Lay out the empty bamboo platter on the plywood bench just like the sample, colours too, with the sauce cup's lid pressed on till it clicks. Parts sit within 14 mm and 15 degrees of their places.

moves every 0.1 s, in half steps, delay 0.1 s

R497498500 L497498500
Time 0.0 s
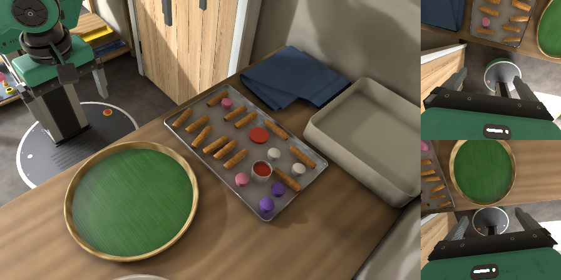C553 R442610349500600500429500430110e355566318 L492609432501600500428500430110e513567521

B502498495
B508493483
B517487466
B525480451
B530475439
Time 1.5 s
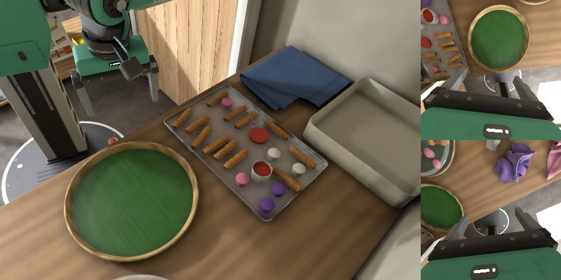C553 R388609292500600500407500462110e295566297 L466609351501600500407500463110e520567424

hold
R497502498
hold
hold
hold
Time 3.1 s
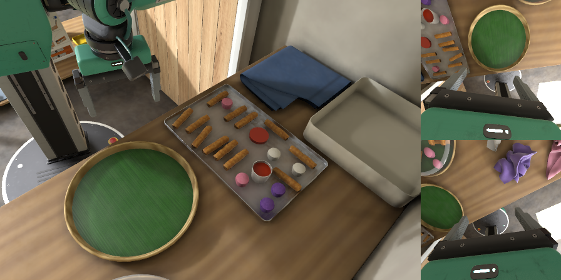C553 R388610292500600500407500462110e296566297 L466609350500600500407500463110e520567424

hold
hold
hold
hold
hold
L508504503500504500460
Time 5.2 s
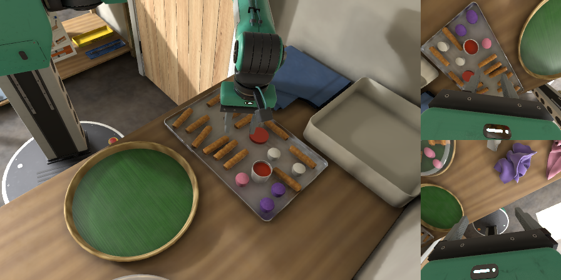C553 R388610292500600500407500462110e296566297 L531641362500600500400500506047e523588455

L594558516497516499500e499504498
L589560515497516499500
L578560513499518498500
L562560511499516498500
L543550505499514498500
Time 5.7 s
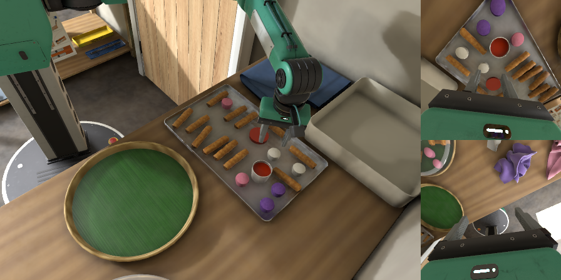C553 R388610292500600500407500462110e295566297 L552656366499600500402499520047e523590454

L525538503499512498500
L509520501
hold
L497496499
hold
hold
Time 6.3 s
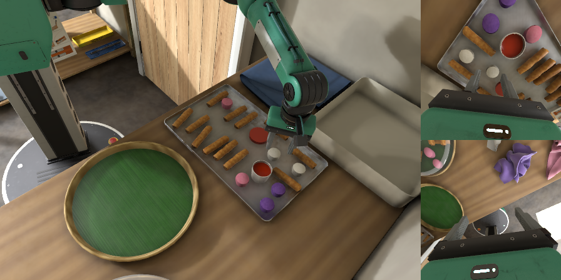C553 R388610292500600500407500462110e295566297 L557663367500600500404500527047e524591452

hold
L496496501
L494494500
hold
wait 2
L496512506
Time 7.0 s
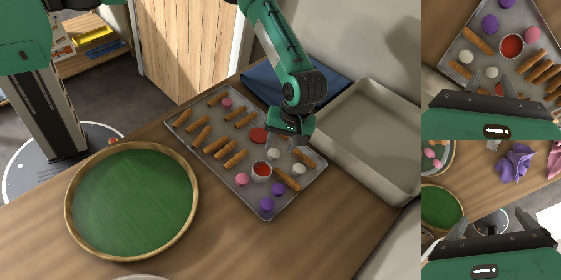C553 R388610292500600500407500462110e295566297 L556663367500600500404500526047e524591452

L493526511
L494532513
L495530508500500500497
L495528504
L496524501
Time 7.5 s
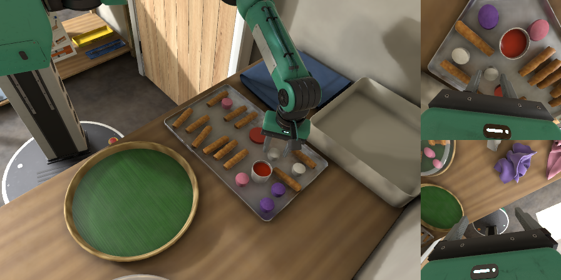C553 R388610292500600500407500462110e295566297 L555671369500600500404500527044e523593453

L498514501499500498497
L498508501
L496502501500500500497
hold
L498496501500500500497
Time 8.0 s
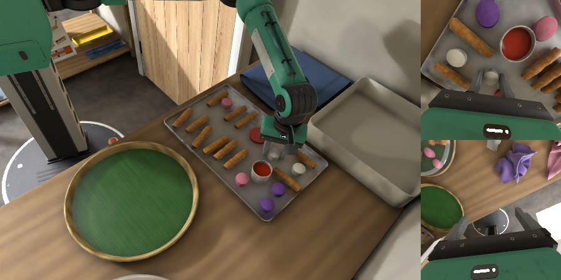C553 R388610292500600500407500462110e295566297 L555674369500600500404500527038e524593452

hold
hold
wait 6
L498486501
L496472500
L485454495
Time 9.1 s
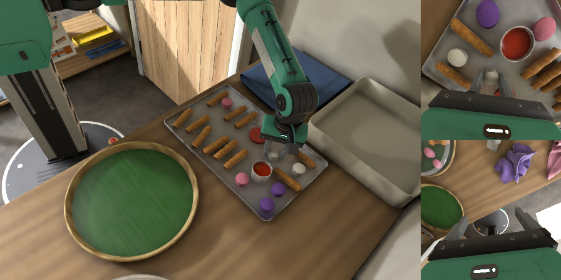C553 R389610292500600500407500462110e295566297 L555671369500600500404500526036e523593453

Re504504499 L472446487e499486498
L446446471e500482489
L424454456
L410472448
L405486446
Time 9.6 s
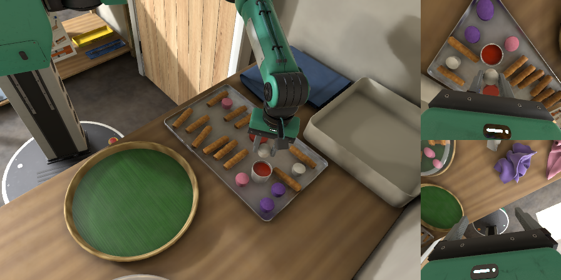C553 R388610292500600500407500462110e296566297 L541660360500600500404500526036e524590450

L402494445
L402496443
L400498444e501492434
L402498443e498490428
L402498443e495488425
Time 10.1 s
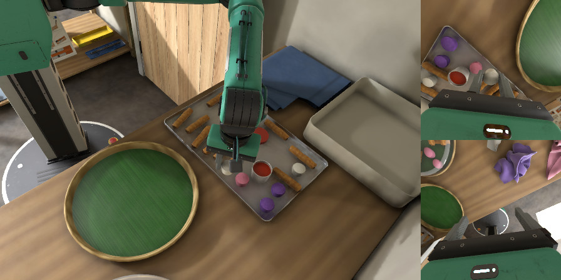C553 R388610292500600500407500462110e296566297 L516660345500600500404500526036e524588436

L402500445e493492424
L402500445500502500500e489494421
L400500446e485496416
L400502446e480496413
L402502443
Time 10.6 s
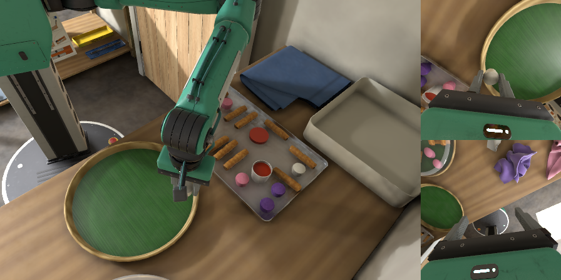C553 R388610292500600500407500462110e296566297 L493660331500600500404500527036e522586420

L402502443
L402502445
L402506445e461502408
L405510446e454502406
L413512450
